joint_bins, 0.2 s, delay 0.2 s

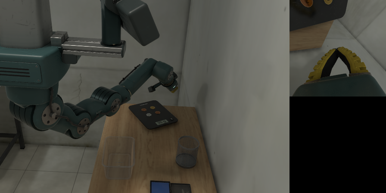R joints -58 48 29 29 11 -59 15, 405 613 127, 24 70 -68, -72 59 36, 0. Torso joints 254. Base. Camera 295 -646 775, -1 87 -49, 100 4 5

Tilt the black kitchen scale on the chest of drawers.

128 128 128 128 128 128 128 0 129 128 128 128
